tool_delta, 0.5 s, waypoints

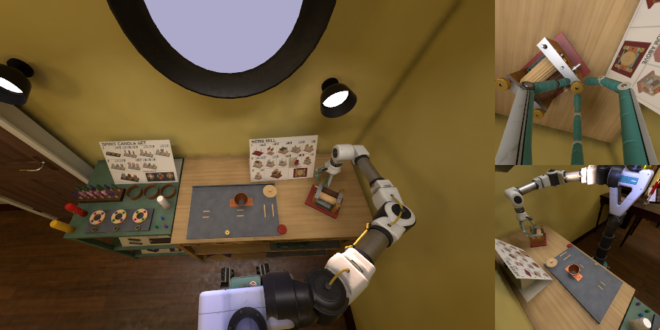R 446 1053 561, 0 100 0, 13 0 99, 34, tips 0 -23 200, 21 12 199, -20 12 200. Base. Camera 1185, 0 84 54, 100 1 0

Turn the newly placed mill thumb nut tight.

R500499499500500502490t500506500i496498500m504497500 B500500500
